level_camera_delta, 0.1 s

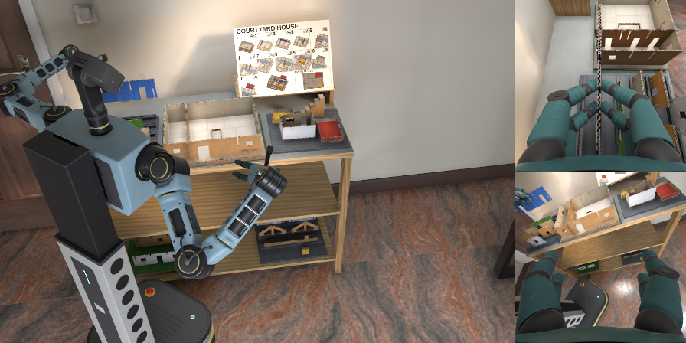R -45 1035 1206, -20 54 82, 95 32 3, 112, tips 19 -66 131, 19 66 131, -19 66 131, -19 -66 131. L -623 1076 1821, 67 73 9, 12 1 -99, 0, tips 19 5 130, 19 -8 130, -19 -7 130, -19 6 130. Base. Camera 1307, -3 65 76, 100 4 0

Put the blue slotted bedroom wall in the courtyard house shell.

R500500500 L569496495500500500500t500475484i500537472m500536472r500465473
